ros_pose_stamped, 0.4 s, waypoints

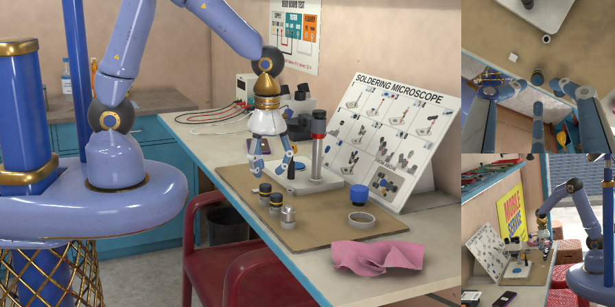R 432 -37 102, 0 0 -100, 39 -92 0, 43, tips 0 -29 146, 25 15 147, -25 15 147. Base. Camera 397 -1118 507, -4 95 -32, 100 4 -1
pose: {position: {x: 0.4318, y: -0.0365, z: 0.1018}, orientation: {x: 0.980, y: 0.199, z: -0.002, w: 0.001}}
gripper: {position: 0.0426}
thumb: {thumb_x: 0.0000, thumb_y: -0.0290, thumb_z: 0.1463}
index: {index_x: 0.0254, index_y: 0.0149, index_z: 0.1466}
middle: {middle_x: -0.0255, middle_y: 0.0149, middle_z: 0.1465}
base: {forward: 0.0000, left: 0.0000, turn_left: 0.000}

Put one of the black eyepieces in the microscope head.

pose: {position: {x: 0.4322, y: -0.0344, z: 0.0518}, orientation: {x: 0.979, y: 0.203, z: 0.000, w: -0.002}}
gripper: {position: 0.0424}
thumb: {thumb_x: 0.0000, thumb_y: -0.0284, thumb_z: 0.1463}
index: {index_x: 0.0258, index_y: 0.0144, index_z: 0.1461}
middle: {middle_x: -0.0250, middle_y: 0.0145, middle_z: 0.1469}
base: {forward: 0.0000, left: 0.0001, turn_left: 0.000}
